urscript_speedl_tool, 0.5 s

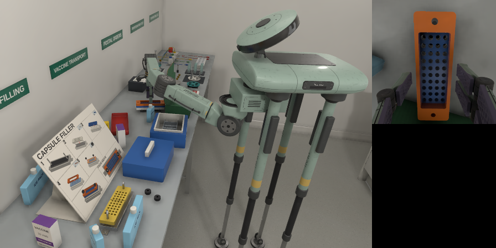R -178 734 1651, 0 100 0, -18 0 98, 64. Base. Camera 820, 3 48 88, 100 -6 0

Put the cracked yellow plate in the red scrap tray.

speedl(in_tool([0.073, -0.129, -0.188, -0.28, 0.22, -0.36]), a=5)
rq_move(120)
set_base([0.000, 0.000, 0.000])
